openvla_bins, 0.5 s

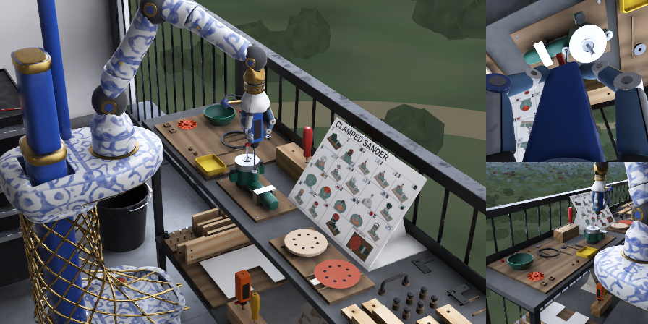R 37 -85 2290, 1 85 52, 37 -49 79, 41, tips 0 -33 145, 27 9 144, -20 13 144. Base. Camera 1298, 0 -86 -50

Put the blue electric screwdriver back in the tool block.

128 120 123 128 124 126 46 128 128 128 127 128 127 128 128 128 128 128 128
